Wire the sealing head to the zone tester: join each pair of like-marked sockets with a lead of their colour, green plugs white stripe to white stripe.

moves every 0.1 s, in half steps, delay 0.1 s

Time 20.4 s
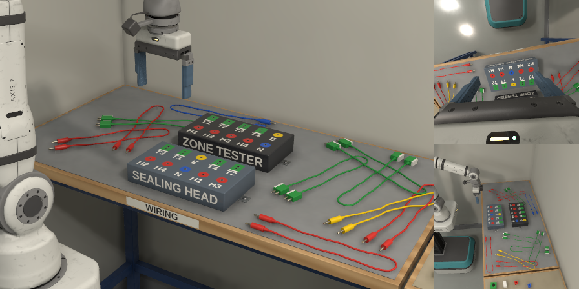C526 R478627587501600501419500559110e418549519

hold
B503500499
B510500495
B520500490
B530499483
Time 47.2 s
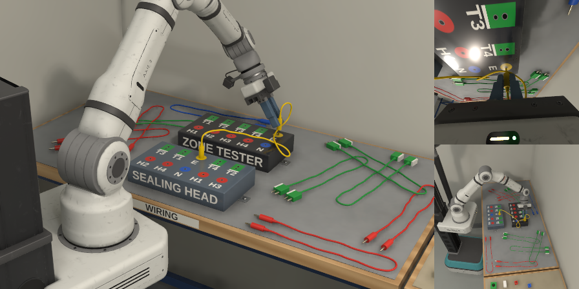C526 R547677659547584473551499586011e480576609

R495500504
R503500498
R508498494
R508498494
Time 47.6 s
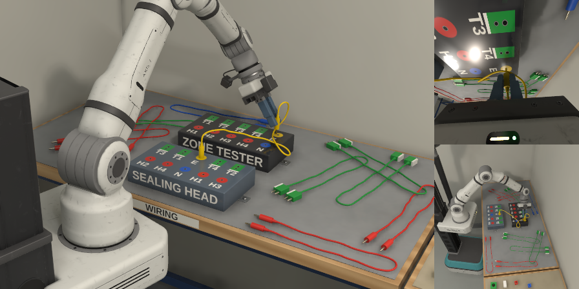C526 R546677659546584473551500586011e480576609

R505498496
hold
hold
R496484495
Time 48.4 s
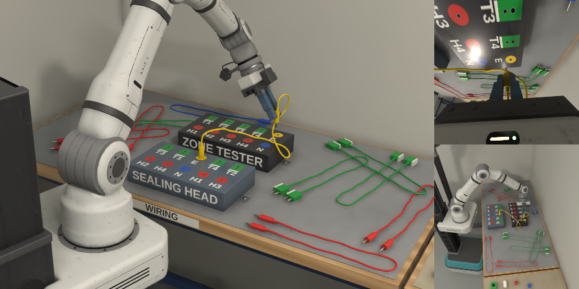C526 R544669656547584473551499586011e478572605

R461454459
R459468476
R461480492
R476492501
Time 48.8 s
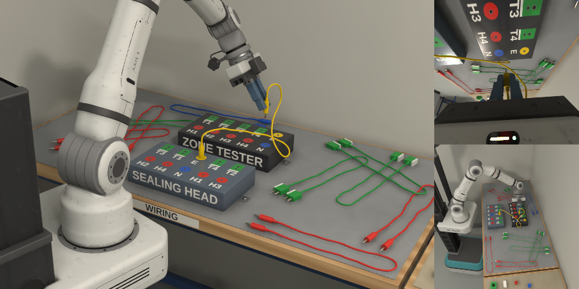C526 R536660649547584473551499586011e471564596

hold
hold
hold
hold
R511512527
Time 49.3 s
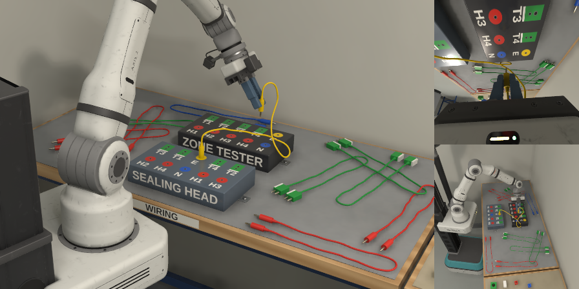C526 R534660649546584473551500586011e469563595

R525526552
R538544562
R545550549
R541546521
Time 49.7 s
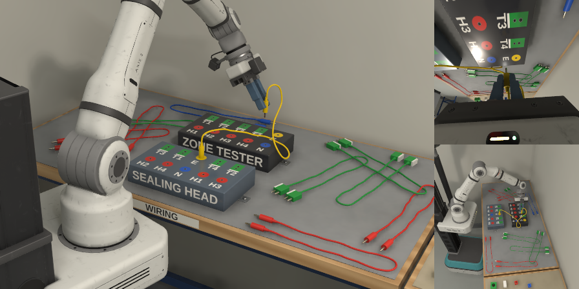C526 R539665658546584473551500586011e474569603

R534538499
R524524489
R515512491
hold
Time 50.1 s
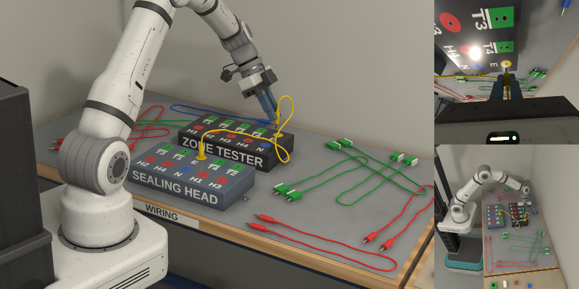C526 R546673660546584473551500586011e479574608

hold
hold
hold
R499508498
R499514498
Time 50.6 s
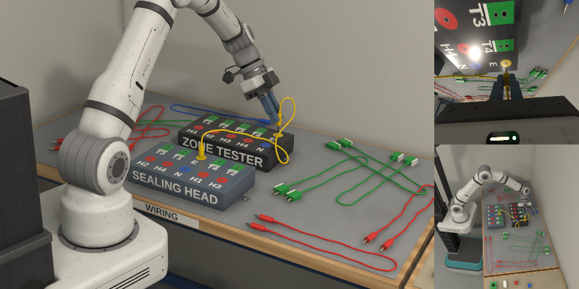C526 R547673659547584473551499586011e480575608

R500516500
R500512500
R500510500
R500508500
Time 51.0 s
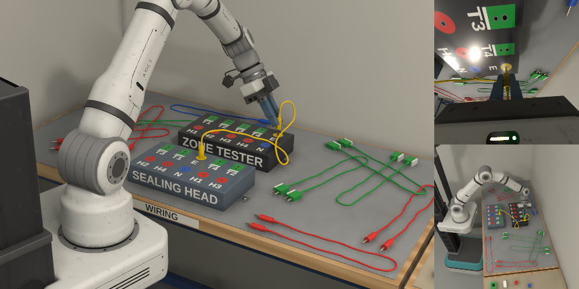C526 R547676659547584473551500586011e480576609

R500508500
R499508498
hold
hold
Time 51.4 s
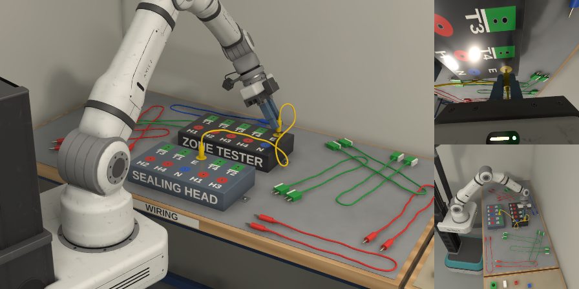C526 R547678659547584473551499586011e480576609

hold
R499514498
R499526498
R500530497
R502528496
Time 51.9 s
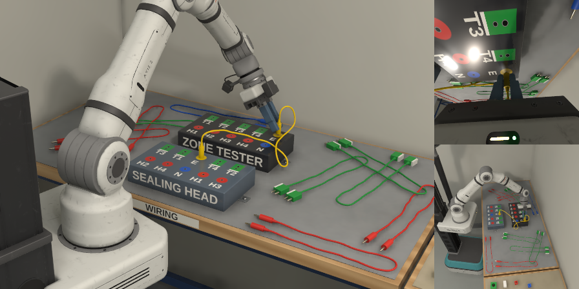C526 R547680659547584473551499586011e481577610

hold
hold
R500510497
R499500498
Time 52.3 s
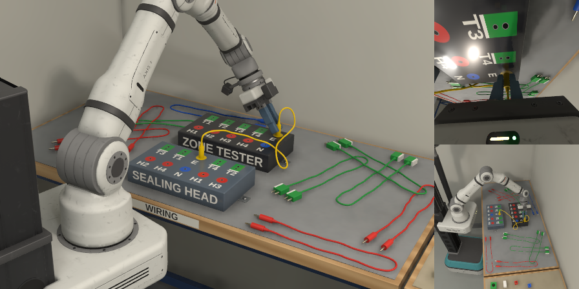C526 R547681659548583473551499586011e481578611

R499498498
hold
hold
R499502498
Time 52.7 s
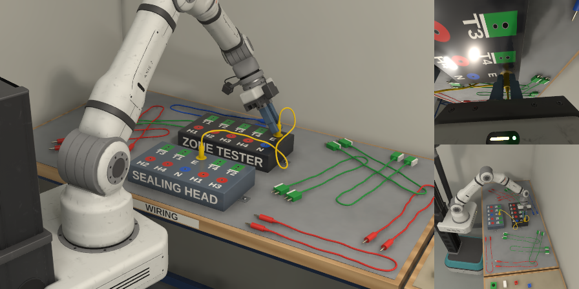C526 R547681659547584473551499586011e481577610

R499506498498500501515
R499508498
hold
hold
hold
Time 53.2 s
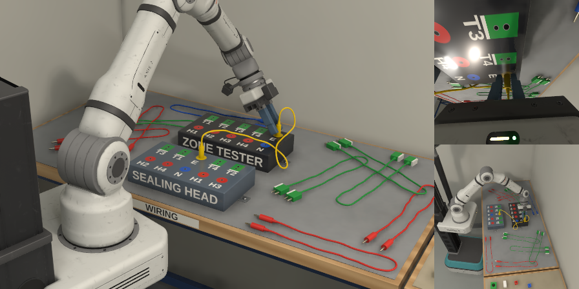C526 R547682659547584473551500586021e481578611

hold
hold
hold
R494480505
R485458509
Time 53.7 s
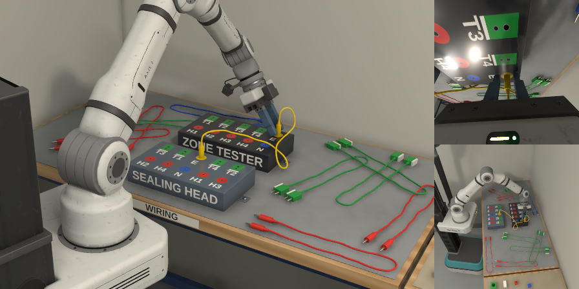C526 R547682659546584473551500586026e481578611

R477434513
R479418511
R490414510502502503500
R505422504508504507509
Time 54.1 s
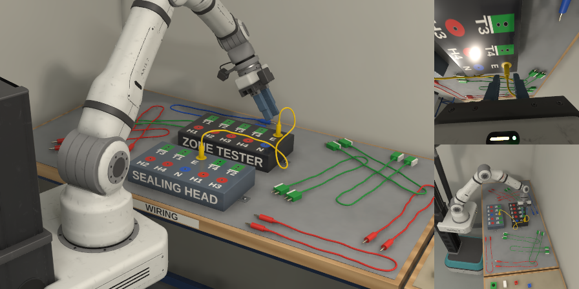C526 R543670661547584473551500586026e477573607

R523450500514506515500
R536474498521508521500
R544492499525510526500
R547498499526510528500
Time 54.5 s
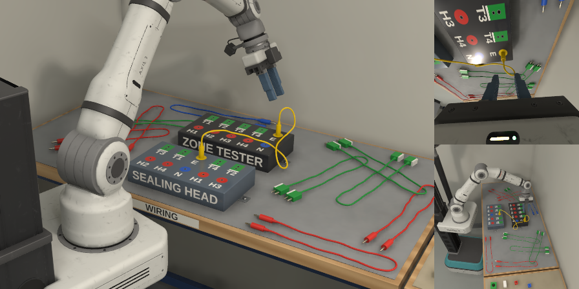C526 R547658662537591480554497584035e479570602

R547502499528510526500
R548502501528510526500
R547502499528510526500
R547502499526510528500
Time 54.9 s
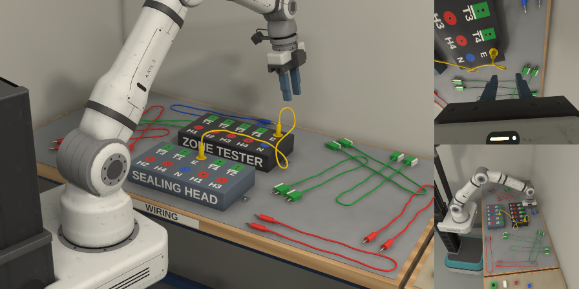C526 R557658661518598497561492579035e488572598

R547502499526510528500
R547504499528510526500
R547512499528512526500
R547520499526512528500
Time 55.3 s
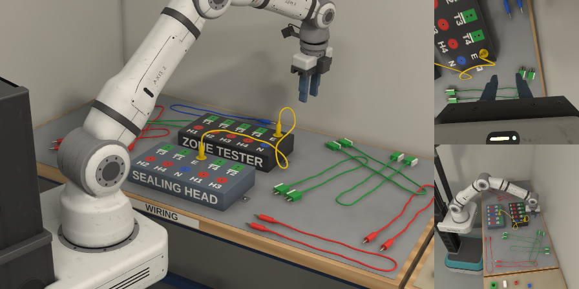C526 R567659661499599516569490572035e499577595

R548532501526510528500
R550542499528510526500
R549546498528510526500
R549546498528510526500
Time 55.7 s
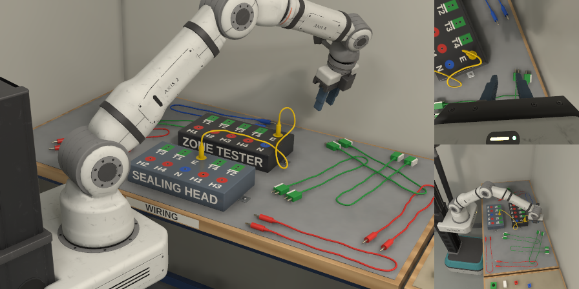C526 R577665661481592535576491564035e512587592

R547546499528510526500
R550546499528512526500
R550544499526512528500
R547544499526510528500
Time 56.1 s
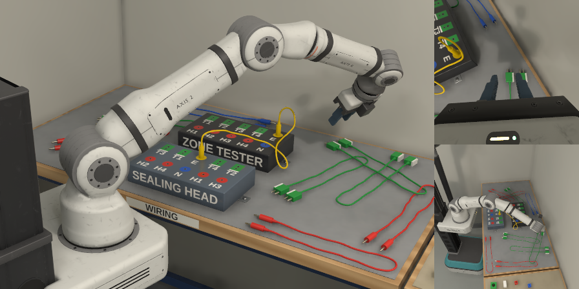C526 R587674661468578554582494557035e526604590

R542544503528510526500
R536542505526510523500
R523532507517506515500
R509522508
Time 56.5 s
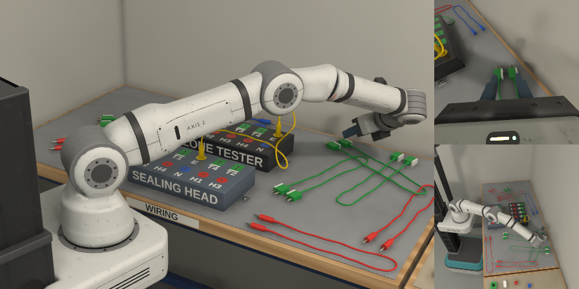C526 R597683661460559570586500550035e536627587

R500510507
hold
hold
hold
